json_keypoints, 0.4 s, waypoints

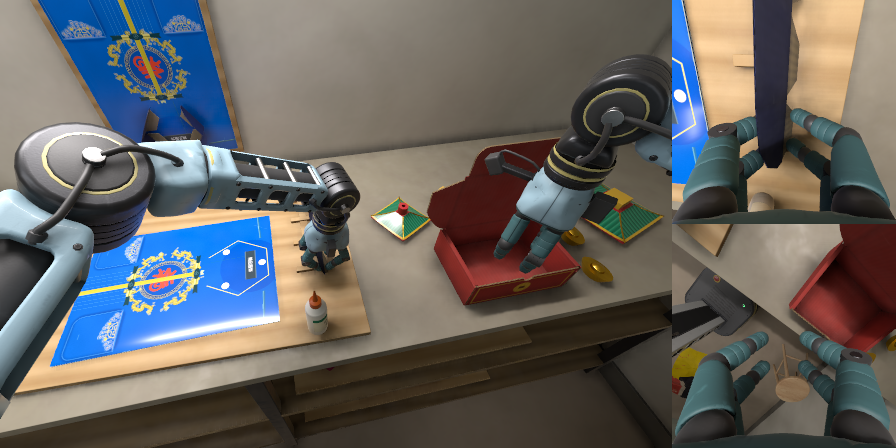R 417 -270 223, 0 0 -100, 76 -65 0, 32, tips 19 -24 131, 19 24 131, -19 24 131, -19 -24 131. L 535 27 37, 12 11 -99, 21 -97 -9, 8, tips 19 14 129, 19 -10 128, -19 -10 128, -19 10 128. Base. Head 0 47. Camera 134 -2 578, 68 0 -73, 0 -100 0
{"right": {"points": [417.7, -270.2, 342.7, 397.7, -253.6, 222.7, 437.1, -287.0, 222.6], "thumb": [18.6, -23.6, 131.2], "index": [18.6, 24.2, 131.3], "middle": [-18.6, 24.2, 131.3], "ring": [-18.6, -24.2, 131.3]}, "left": {"points": [520.2, 13.9, 155.4, 537.5, 13.9, 35.9, 531.8, 41.1, 38.3], "thumb": [18.6, 14.0, 129.0], "index": [18.6, -10.1, 128.2], "middle": [-18.6, -10.0, 128.0], "ring": [-18.6, 10.2, 128.2]}, "base": [0.0, 0.0, 0.000], "head": [0.000, 0.818]}

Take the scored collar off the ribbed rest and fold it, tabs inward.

{"right": {"points": [417.6, -269.8, 342.8, 397.9, -253.4, 222.8, 436.9, -286.5, 222.7], "thumb": [18.6, -23.9, 131.3], "index": [18.6, 24.1, 131.3], "middle": [-18.6, 24.1, 131.3], "ring": [-18.6, -24.1, 131.3]}, "left": {"points": [534.0, 31.0, 184.6, 537.3, 17.9, 64.5, 531.7, 45.0, 64.6], "thumb": [18.6, 15.8, 130.8], "index": [18.6, -12.2, 130.1], "middle": [-18.6, -12.1, 130.0], "ring": [-18.6, 11.8, 130.2]}, "base": [-0.1, 0.2, 0.000], "head": [-0.001, 0.818]}
